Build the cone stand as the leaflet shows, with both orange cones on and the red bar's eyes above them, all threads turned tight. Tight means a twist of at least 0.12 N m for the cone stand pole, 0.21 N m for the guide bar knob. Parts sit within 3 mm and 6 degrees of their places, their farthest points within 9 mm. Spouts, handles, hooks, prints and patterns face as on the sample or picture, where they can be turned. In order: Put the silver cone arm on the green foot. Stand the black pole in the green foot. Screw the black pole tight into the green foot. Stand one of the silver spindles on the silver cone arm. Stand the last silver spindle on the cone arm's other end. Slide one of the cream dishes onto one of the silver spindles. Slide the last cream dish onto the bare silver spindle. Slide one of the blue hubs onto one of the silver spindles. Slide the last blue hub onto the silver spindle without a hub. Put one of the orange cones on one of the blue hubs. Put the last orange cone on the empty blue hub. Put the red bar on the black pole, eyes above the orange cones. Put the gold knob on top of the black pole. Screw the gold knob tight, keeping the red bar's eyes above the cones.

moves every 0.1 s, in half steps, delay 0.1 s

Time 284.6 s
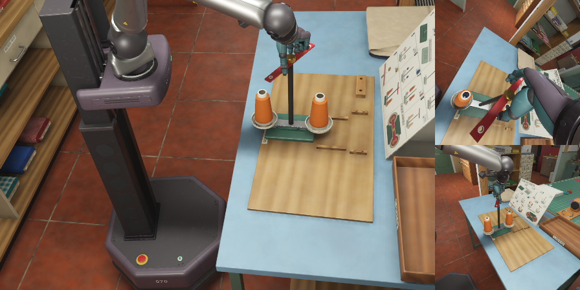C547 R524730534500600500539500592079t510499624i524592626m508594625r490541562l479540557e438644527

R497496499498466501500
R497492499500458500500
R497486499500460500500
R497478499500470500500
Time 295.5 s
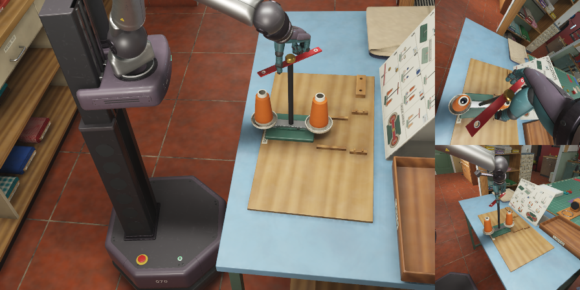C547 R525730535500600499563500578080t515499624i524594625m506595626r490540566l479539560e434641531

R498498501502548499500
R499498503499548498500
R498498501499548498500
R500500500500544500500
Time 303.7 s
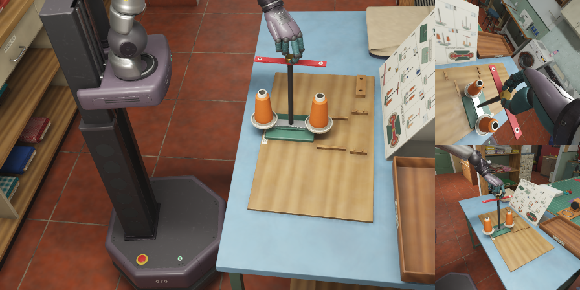C547 R526726535502600496543496410019t513530624i524562625m505566625r490543556l478542551e432634566

hold
hold
Rt509526490m500484493
hold
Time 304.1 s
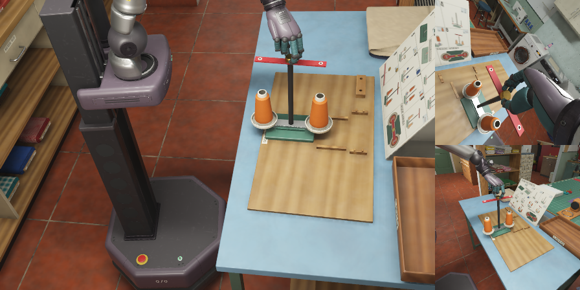C547 R526726535501600496536496407019t512530624i524562625m505566626r490543556l478542551e434635566

hold
Rt508520494i498491497m500488495
Rt508514496i498494498m500491496
R493498497t508511498i498495499m500492497
R493498497t507509498i499497499m500493497
Rt506507498i499498499m500494498
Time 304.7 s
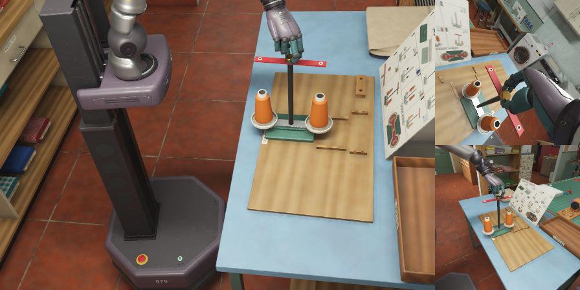C547 R526726534501600496536496407021t515529624i524563625m506566625r490543556l478542551e434635566

Rt500505498m500495498r500500501
Rt499504499i499498499r500499501l500499501
Rm499496498r500499502l501499502
Rt498504500i500499500r500499503
Rt498504499m500497499r500499503l501499502
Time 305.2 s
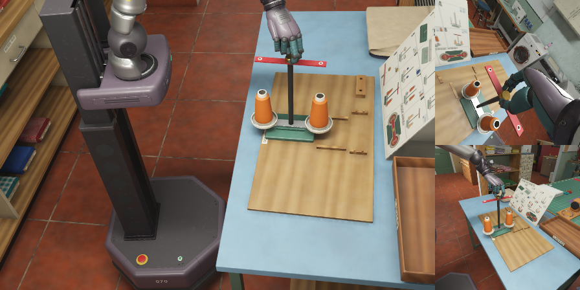C547 R526726534501600496535496407022t518528624i523563625m507566625r490542557l478541552e434635566

Rl500499502
R494500499t498503499r500499502
Rt498510498i499495499m499494498l500500502
R492500498503500501500t499519494i498491497m499490496l501500500
Rt500528489i498487495m499486494r500501498l501501499
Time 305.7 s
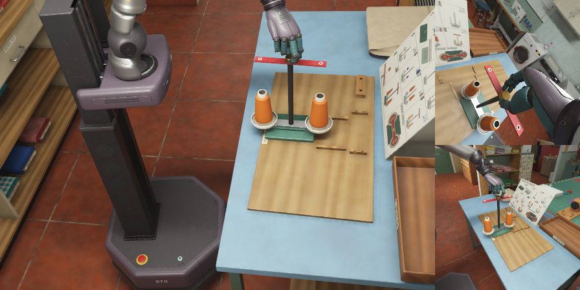C547 R526726534501600496535496406021t517529625i524563625m506565625r490541561l478540555e434635566

Ri498487495l501501498
Ri498486495m500486494r500501497l500501498
Rr500501497l500500498
Rt499526490l500501498
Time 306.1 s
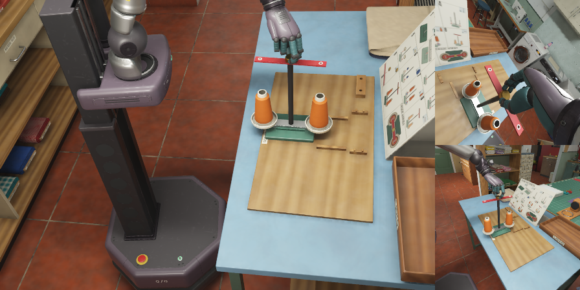C547 R526726534501600497535497406019t518530624i524563625m506565625r490542558l479541553e433635566

hold
R493500497501504502500
R493500497501510502500
R493500497501520502500
R493502497503532501500t498527490r499501499
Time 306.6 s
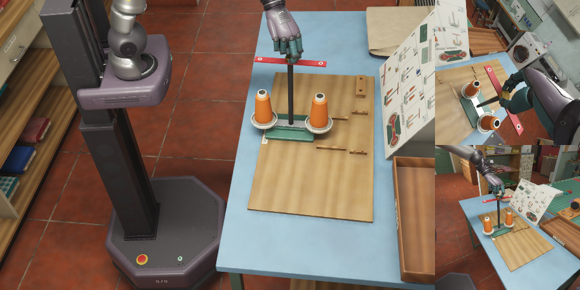C547 R526726534501600497533496406019t518530624i524563625m507565625r490543557l478542551e434635566

R493502497503540501500
R493502497501546502500
R493502497501544502500i498488496
R492502498501536502500
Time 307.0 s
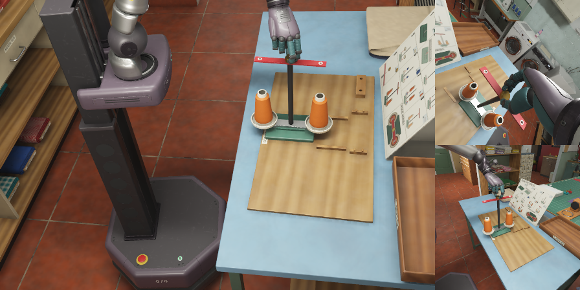C547 R526726534501600497514497401019t513529624i524561625m507565625r490543556l478542551e439636568

R491502496501526502500t505527490i498490497m498484494
hold
Rt508527490
hold
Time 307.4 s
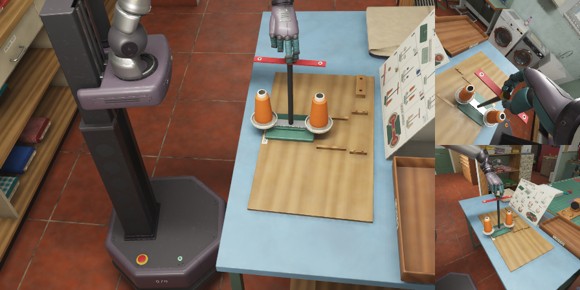C547 R526726534501600496497496400018t510530624i524560625m506565625r490543556l478542551e443638569

Rt508524491i498492497m500487494
Rt507516495i498495498m500490495r500499500
Rt506510498i499497499m500492497r500499501l500499501
Rt506504500i499500500m499495498r500499502l500499502
R496508498t506503500i499500500m499496498r500499504l501499503
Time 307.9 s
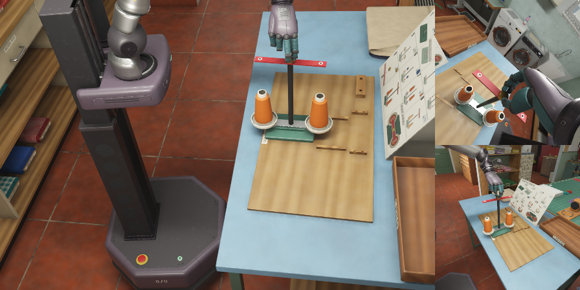C547 R525725534501600496496496400015t512532623i524560624m507563625r490543556l478542551e443638569

R494498499
R496486498t505506499m500498499r500499503l501499503
R496476498
R497472499t500506498i500498500m500499500r500499502
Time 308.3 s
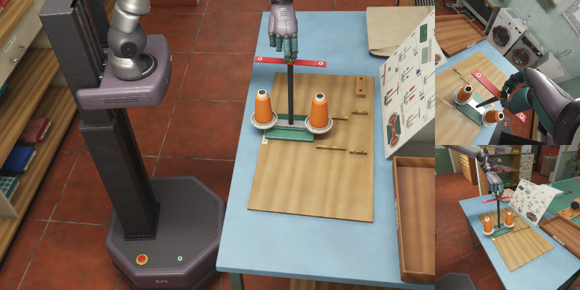C547 R525724534500600496496496400015t515531624i523561625m506561624r490541560l479540555e442638569

R497478499t498504499i500498500m500498500r500500501
Rt498496501i501502501m500502501r500499503l500499502
Rt499499502i501498501m501498502r500499504l500499504
Ri501497501
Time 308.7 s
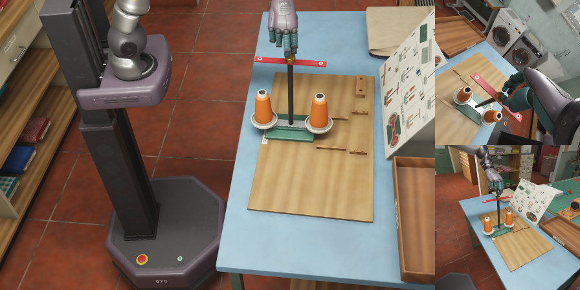C547 R525720534500600497496497400008t516537623i523559625m506560624r490541562l479540556e441638569

Rt500503500i500495500m500496500r500500502
Rt500505500i500494500m500494500
R497496499i500494500m500494500
R497490499499500498500t500504500i500495500m500495500
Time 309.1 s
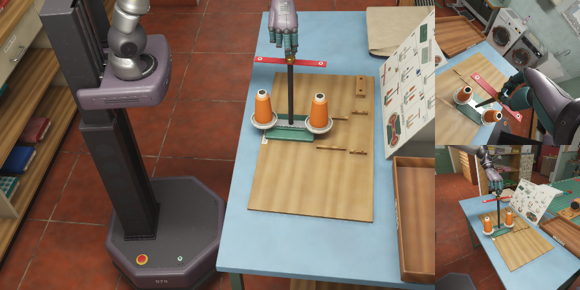C547 R525720534500600497496497400004t515537624i524555626m506557625r490540566l478539560e441638569

R500488500t500504500m500496499
Rt500506498i499496498m499496498l500500499
Rt501516494i497491497m499491496r500500497l501500498
R497498499t502520491i497489495m499490495l501500497
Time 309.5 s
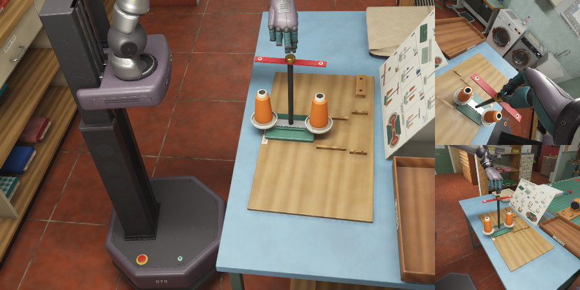C547 R525719534500600497496497400000t515541624i524551626m506551625r490540566l478539560e441637569

Rt501510496i498494498m500495498r500500497l502501497
Rt500501500i499499499m500499500r500500497l501501497
Ri499500500m499500500r500500497
Rt500501499r500500497l500500498
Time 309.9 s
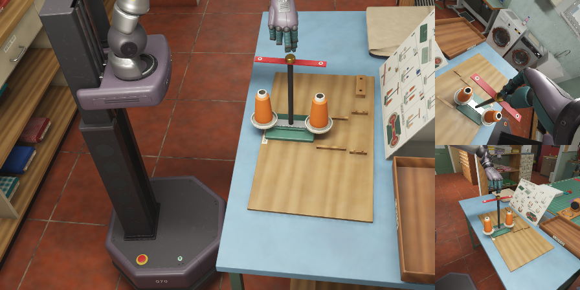C547 R525719534500600496496497400000t515542624i523550625m506550625r490540562l479540556e440637569

R498498497r500501498l500501499
R497498495i500498499
Rt501503500i500497499m501499500r500501500
hold
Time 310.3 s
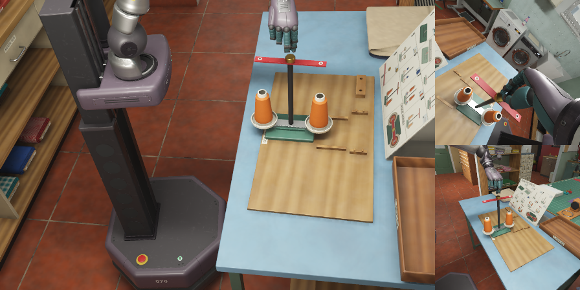C547 R525719534500600497496497400000t515542623i524550625m505550625r490541560l479541554e440637569

Ri499498499m501499499
Rt500503499
Rm500498499
hold
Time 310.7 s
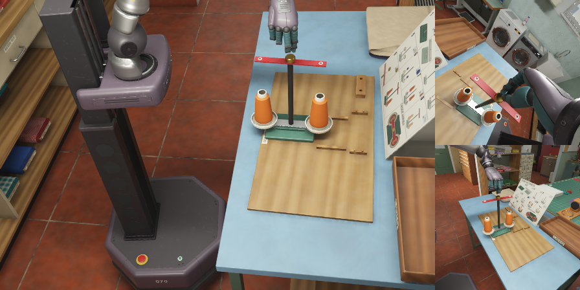C547 R525719534500600497496497400000t515542624i524550625m507550625r490541560l479541554e440637569

Rt500498500i500503501m500503501r500500502l500500501
Rt500487501i502512501m501514501r500499504l501498503
Rt500479500i502520500m501522500r500499505
Rt500481500i500519500m500520500r500500504l500498503
Ri499513500r500500502l500500502
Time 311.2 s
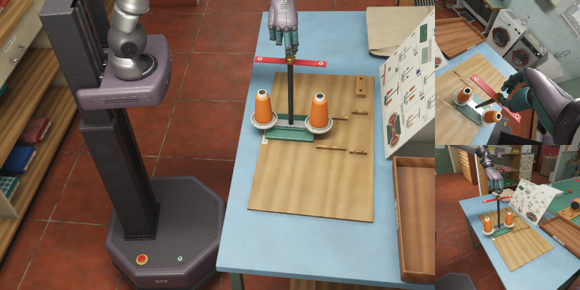C547 R525719534500600497496497400023t515528625i525564626m507566625r490540564l479539557e440637569

Ri498506500
hold
Rl500500501
hold
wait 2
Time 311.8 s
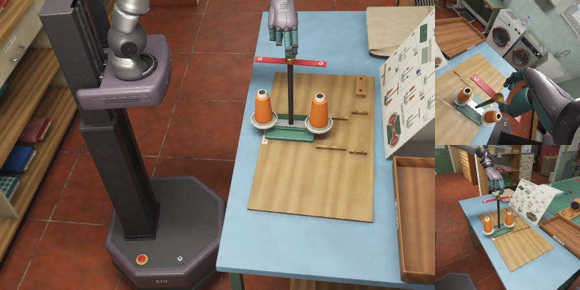C547 R525719534500600497496497400039t515520624i523574626m507574626r490540566l479539560e440637569

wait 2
R497514499504498500500
R496530498507498500500
R498538497
R498534497
R499522498
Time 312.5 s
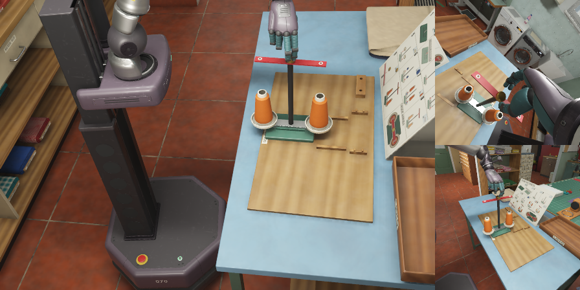C547 R525723534500600499497499400039t515520624i523574626m507574626r490540566l479539560e442638568

hold
hold
hold
hold
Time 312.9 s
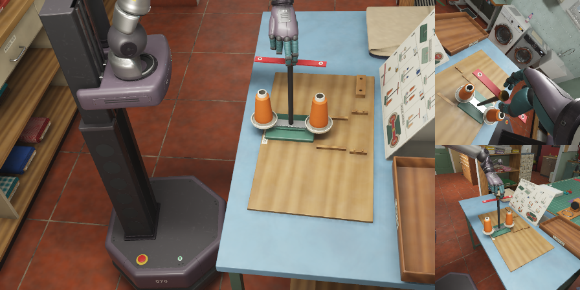C547 R525725534500600500497500400039t515520624i523574626m507574626r490540566l479539560e442638569

R497504499497500499500
R498508501493500500500
R498508501
hold
hold
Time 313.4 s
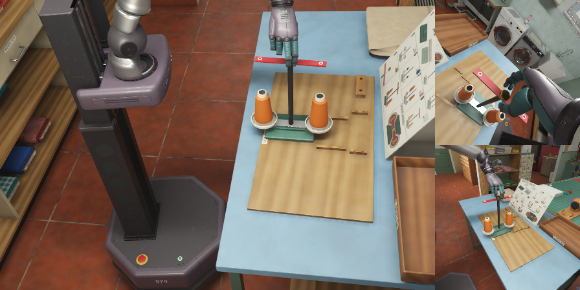C547 R525727534500600497497497400039t515520624i523574626m507574626r490540566l479539560e443638569

hold
Rt500505500i500494499m500494499
hold
Ri500494500m500495500
Rt500504500i500496500m500496500
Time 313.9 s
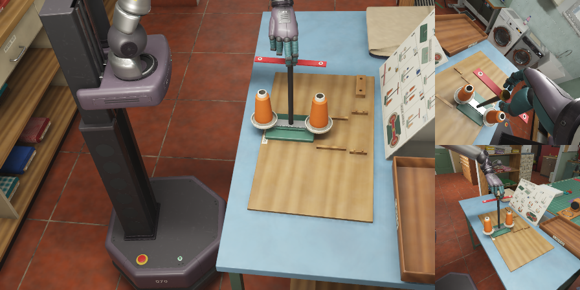C547 R525727534500600496497496400032t515523624i523569625m507570625r490540566l479539560e443638569

Ri500496500m500496500
Rt500504500i500495500m500495500
Rt500499500i500496500m500495500
R496500498501502502500t500504499i500499499m499499499
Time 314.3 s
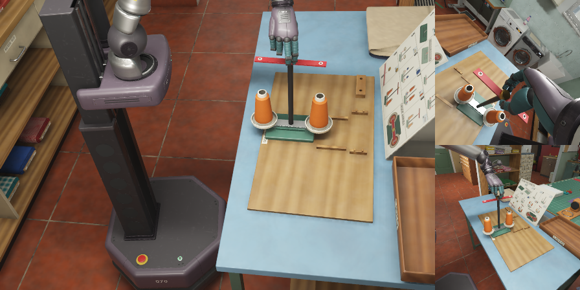C547 R525727534500600496497496400024t515526624i523565625m507565625r490540566l479539560e443638569

R496500498501508502500t501515496i499494498m499494497r500500498l500501498
R497500499500516500500t502526491i499490496m499490495r500500497l501500497
R496498498500530500500t503528490i498488496m500488495l501500497
R498498497500540500500i498487496m500488495r500500497l501500497
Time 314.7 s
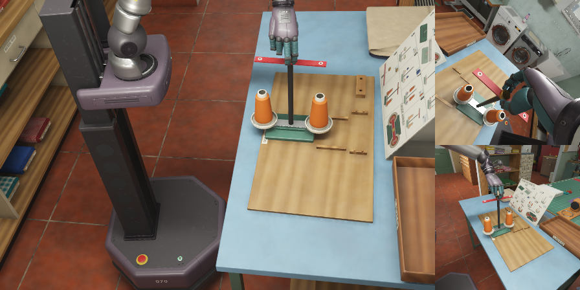C547 R525727534499600497493497400021t515528624i524564625m506564625r491540564l479539558e444639570

R498498497500548500500r500500497
R498498497500550500500m499487495l500500498
R496500498500544500500t507527490r499500497l500500498
R494500499500534500500
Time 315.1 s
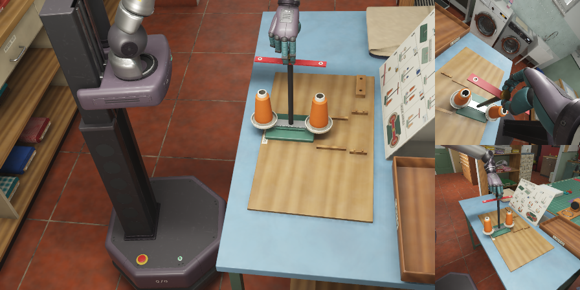C547 R526727534499600497469497405020t511529624i524562625m507564625r491540561l479539555e451642571

Rt510527490r500501497l500501498
hold
Rt512527490m499486494r500501498l500501498
hold
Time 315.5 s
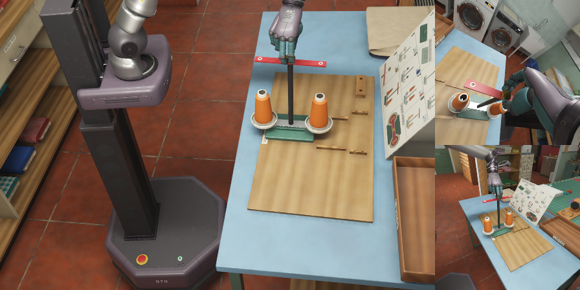C547 R526727534499600497456496410019t509529623i524562625m507565625r490541558l479540553e454644572

Rt513527490r499501499l500501499
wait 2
R496500498500512500500t513527490r500502499l500501500
R496500498500522500500
R496500498500530500500t514527490i497488495
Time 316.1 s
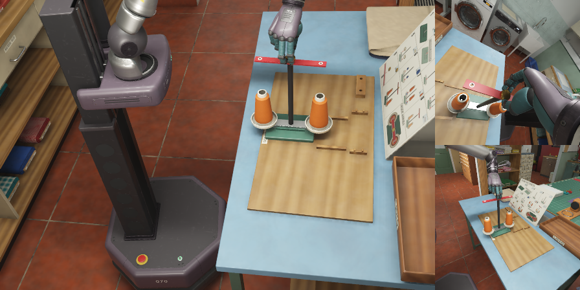C547 R526727534498600497453496412019t511529624i524562625m506564625r490542556l478542551e454644572

R496500498500530500500
R496500498503522501500
hold
Rt515527490i497487496m499488495
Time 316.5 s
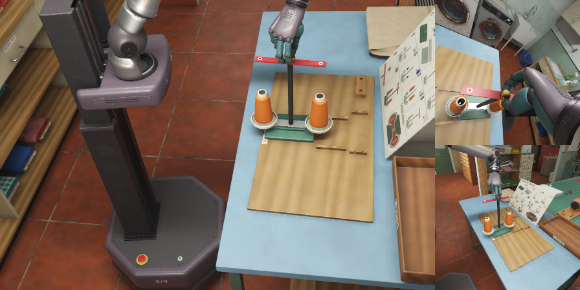C547 R525727534498600498440497420019t512529624i524563624m506563625r490543556l478542551e458647572

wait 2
Rt513521493i498490497m500492497
Rt510515496i498492498m500494498
Rt508512497i498494498m500496498
R496498498t507509498i499496499m500497499
Rt505507499i499497499m501498499
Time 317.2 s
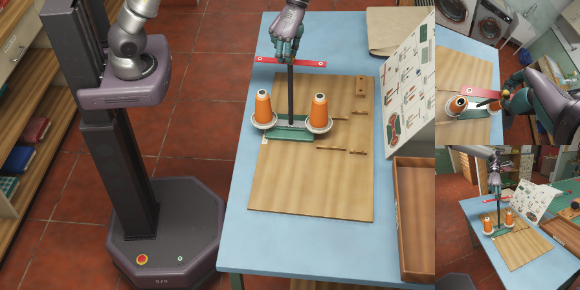C547 R525727534498600498440497420020t514528624i524563625m505563625r490543556l478542551e458647571

Rt505506499m501499499r500500501
Rt504505499i499498499l501499501
Rt503505499m500499500r500499502l501499502
Rt503504499r500499503l501499502
Ri500498500m500499500r500499503l500499502
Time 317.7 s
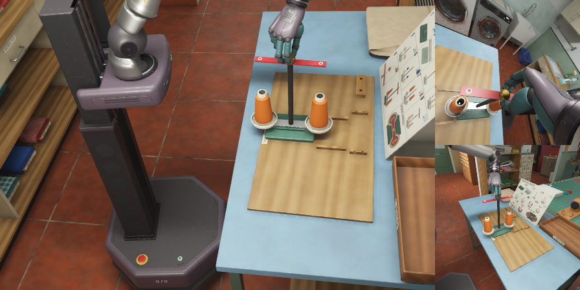C547 R525727534498600498440497420023t515527624i523564625m506564625r490542557l479541552e458647571

Rl500499502
Rt502504500r500499502
Rt501502500i500499500m500499500r500500501
Rt499500500i499500500m499500500r500500499l500501499
Rt500498500i500502500m500502500
Rt500496500i500505500m500505500
Rt501491500i500510500m500510500r500500501l501499501
